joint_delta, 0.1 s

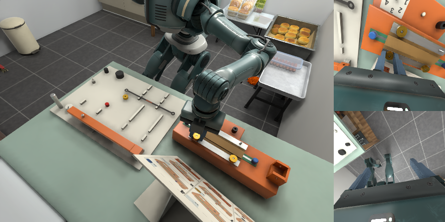R joints 147 49 -115 110 -50 97 -125, 357 -214 268, 0 0 -100, 0 -100 0, 110. L joints 58 84 -46 82 -96 102 21, 390 577 83, 0 1 -100, -42 91 1, 22. Torso joints 251. Base. Camera 649 726 561, -41 -46 -79, -77 64 2

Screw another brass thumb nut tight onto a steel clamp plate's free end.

L498499503500498502210479 B500500500
